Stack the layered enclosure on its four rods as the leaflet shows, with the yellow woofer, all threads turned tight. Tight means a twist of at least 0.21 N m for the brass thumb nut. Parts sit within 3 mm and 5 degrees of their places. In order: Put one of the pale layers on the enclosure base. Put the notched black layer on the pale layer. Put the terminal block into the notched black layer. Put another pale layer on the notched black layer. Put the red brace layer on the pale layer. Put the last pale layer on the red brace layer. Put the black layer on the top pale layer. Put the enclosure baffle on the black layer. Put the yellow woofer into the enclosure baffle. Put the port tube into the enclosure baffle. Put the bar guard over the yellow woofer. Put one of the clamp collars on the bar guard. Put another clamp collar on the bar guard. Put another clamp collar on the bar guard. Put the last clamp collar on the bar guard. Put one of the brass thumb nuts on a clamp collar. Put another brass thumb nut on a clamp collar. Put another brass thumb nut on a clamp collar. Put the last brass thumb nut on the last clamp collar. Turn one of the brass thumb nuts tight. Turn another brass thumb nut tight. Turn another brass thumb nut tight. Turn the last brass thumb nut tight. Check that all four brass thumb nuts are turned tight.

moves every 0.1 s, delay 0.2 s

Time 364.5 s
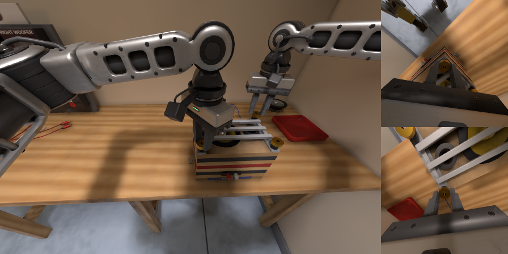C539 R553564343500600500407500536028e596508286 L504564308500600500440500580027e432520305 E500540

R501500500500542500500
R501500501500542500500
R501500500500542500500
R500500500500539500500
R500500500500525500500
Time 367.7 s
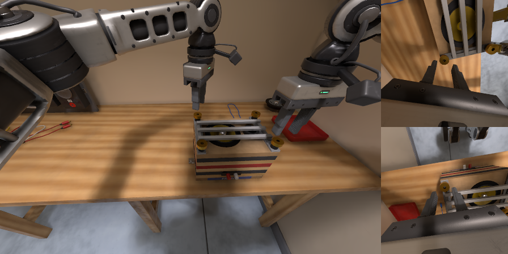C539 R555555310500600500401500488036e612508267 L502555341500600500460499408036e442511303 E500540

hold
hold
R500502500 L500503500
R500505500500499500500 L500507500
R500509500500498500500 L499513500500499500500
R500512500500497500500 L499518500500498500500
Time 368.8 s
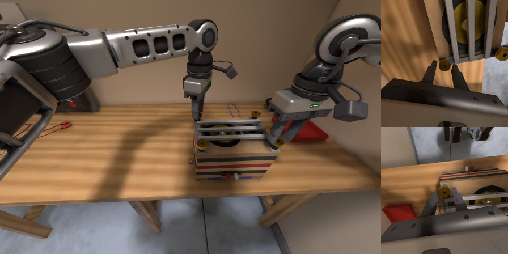C539 R555563310500600500402500482036e613510268 L502564341500600500461500408036e440516304 E500540

hold
hold
R500500500500500500464 L500500500500500500464
hold
hold
hold
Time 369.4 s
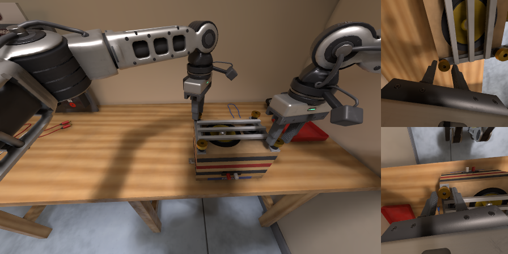C539 R555564310500600500402500482028e613510268 L502564341500600500461500408027e440516304 E500540

R500500500500509500500 L500500500500509500500
R500500500500526500500 L500500500500526500500e500499500
R500500500500538500500 L500500500500537500500
R500500500500541500500 L500500500500541500500
R500500500500541500500 L500500500500542500500
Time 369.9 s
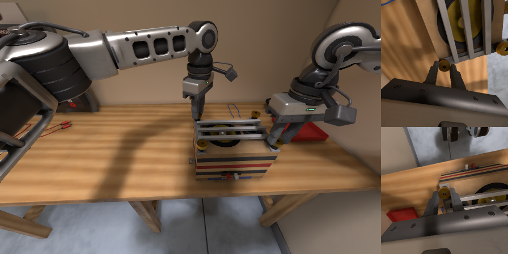C539 R555565310500600500400500508027e613510268 L502565341500600500439500420026e440516304 E500540

R499500500500542500500e499495498 L500500500500542500500e500502500
R499500500500543500500 L500500499500543500500
R499500500500543500500 L500500499500543500500
R500500501500543500500 L499500500500543500500
R500500501500543500500e499493498 L500500501500543500500e500500500
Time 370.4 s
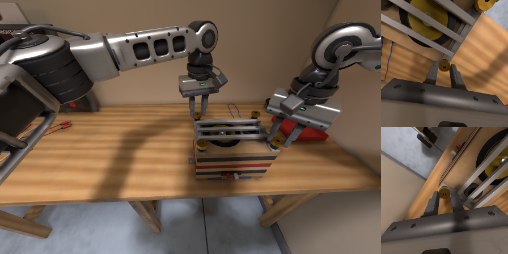C539 R555564310500600500433500575029e612508267 L502564341500600500401500485028e440518305 E500540

R499500500500534500500 L500500501500533500500
R499500500500517500500 L500500500500516500500
hold
R500500501
hold
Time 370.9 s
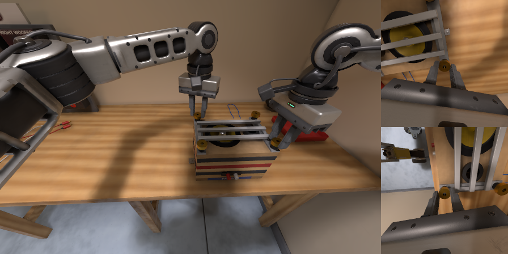C539 R555565310500600500482501598026e612506267 L502565341500600500407500537026e440518305 E500540

R500500501501500500510 L499500500500501500510
hold
hold
hold
hold
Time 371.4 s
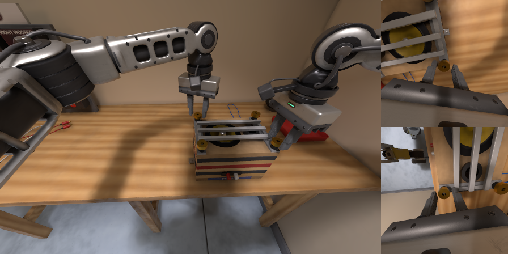C539 R555565310500600500482500598036e612506266 L502564341500600500408500538036e440518305 E500540

hold
R500496500 L500496500
R500491501500498500500 L500491499500499500500
R503485506500492500500 L496484491500493500500
R508482513500483500500 L491480482500484500500
R512481524500469500500 L487480468500472500500
R515484534500457500500 L488483456500461500500e473484493
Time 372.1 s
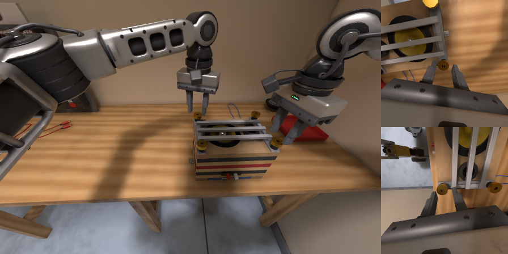C539 R556559313500600500469500595036e611505266 L500558337500600500404500527036e437515304 E500540

R511488538500451500500 L497490450499456500500e481482492
R503492538500449500500 L508495450499455500500e494485494
R493497538500449499500 L515501458499461500500e505488496
R485501537501450499500 L517506468499470500500
R483504531501458500500e477500524 L511507481499483500500
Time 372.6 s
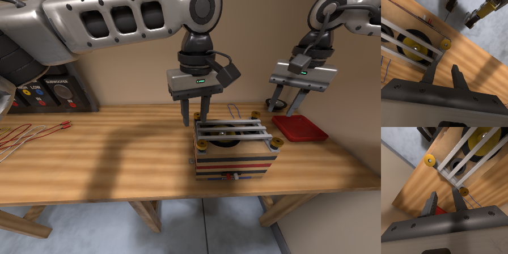C539 R559553333500600499407500536036e604505277 L500553313500600501412500453036e430507301 E500540

R485506523501468500500 L505505493500494500500
R491506513501482500500 L502503498
R497505505501493500500 L500502499499500500500
R500503501 L500500500
hold
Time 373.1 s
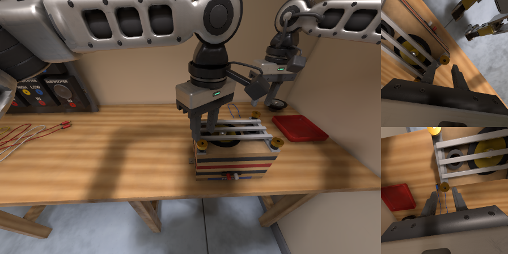C539 R553555343500600500401500487036e596506285 L504556308500600500420500440036e432506301 E500540

hold
hold
R500503500500501500500 L500503500500499500500
R500507500500502500500 L500508500500498500500
R500513500500504500500 L500514500500497500500
R500518501500505500500 L500517501500496500500
